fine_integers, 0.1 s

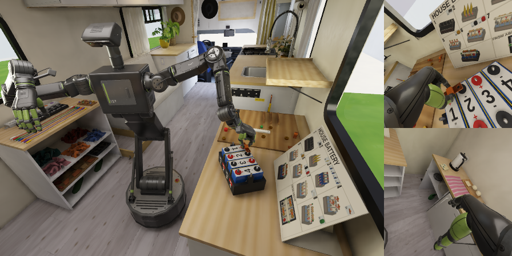R 381 -211 381, 0 -1 -100, 92 39 0, 96, tips 15 -12 123, 21 106 124, 4 106 125, -13 107 122, -28 104 102. L 257 664 145, 0 1 -100, 25 -97 0, 5, tips 15 -34 124, 15 -63 125, 6 -45 63, -10 -43 56, -22 -41 51. Base. Camera 949 479 726, -82 -10 -56, -7 100 -7
38050,-21097,38142,17301,26143,-81,9600,1497,-1206,12306,2110,10566,12423,396,10634,12532,-1253,10670,12162,-2814,10437,10222,25673,66417,14453,-31120,-3896,-27,528,1524,-3367,12399,1519,-6327,12498,643,-4464,6274,-1002,-4320,5564,-2171,-4136,5096,0,0,0

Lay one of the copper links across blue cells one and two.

38066,-21067,38146,17292,26133,-82,9600,1492,-1200,12307,2112,10562,12425,393,10631,12533,-1256,10666,12164,-2816,10434,10224,25736,66420,14301,-31112,-4033,-10,0,1628,-4911,11901,1744,-4831,12028,639,-4416,6303,-1016,-4350,5539,-2111,-4088,5142,-11,0,1
